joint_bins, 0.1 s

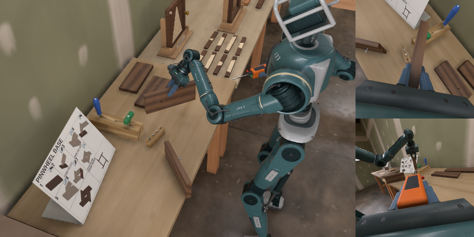R joints -56 7 29 126 -55 65 -105, 221 -231 997, 70 71 0, 71 -70 1, 42. L joints 52 4 -42 82 1 -113 -105, 580 124 1042, 40 39 -83, 70 -72 0, 22. Torso joints 495. Base. Camera 27 1380 2240, 27 -65 -71, -93 -36 -2

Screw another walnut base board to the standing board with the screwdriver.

128 128 128 128 128 128 128 73 128 128 128 128 128 128 128 0 128 128 142 128
